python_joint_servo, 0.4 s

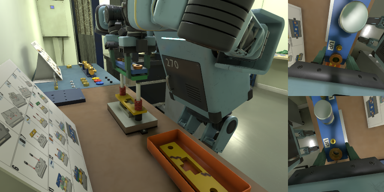R joints 122 42 -83 129 -74 77 0, 347 -80 1090, 0 33 -94, 100 -1 0, 56. L joints 120 28 -80 122 105 -99 5, 349 82 1087, 0 2 -100, -100 1 0, 56. Torso joints 453. Base. Camera 598 614 1226, -43 -83 -35, -89 45 1
right.servo_j([2.134, 0.732, -1.447, 2.258, -1.290, 1.336, -0.008])
right.gripper.move(0.056)
left.servo_j([2.100, 0.494, -1.392, 2.136, 1.835, -1.722, 0.091])
left.gripper.move(0.056)
torso.move(0.453)
base.move(0.000, 0.000, 0.000)

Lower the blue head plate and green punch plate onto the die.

right.servo_j([2.105, 0.735, -1.464, 2.279, -1.330, 1.312, 0.005])
right.gripper.move(0.046)
left.servo_j([2.074, 0.497, -1.408, 2.157, 1.803, -1.704, 0.101])
left.gripper.move(0.046)
torso.move(0.454)
